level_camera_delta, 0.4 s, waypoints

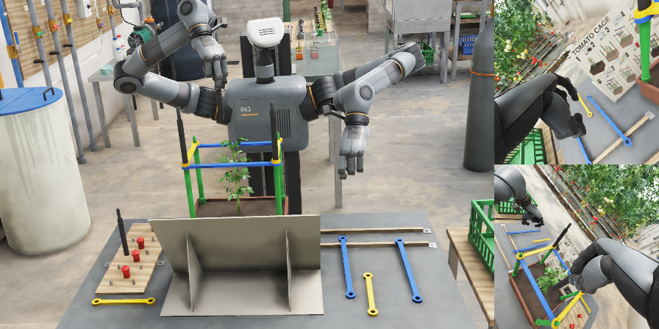R -112 407 1497, 2 100 -5, 38 -6 -92, 4, tips 17 35 123, 24 54 124, 6 58 124, -14 43 56. L 225 649 1341, 0 100 0, 26 0 97, 14, tips 17 -25 108, 26 -68 109, 6 -44 75, -13 -41 67. Base. Camera 910, -3 40 91, 100 8 0

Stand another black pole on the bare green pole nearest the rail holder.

R651500504499493499496t503527488i499486494m500484492r500500500 L500500500500500500501t500501500i500500501m500500500r500500500 B500500500
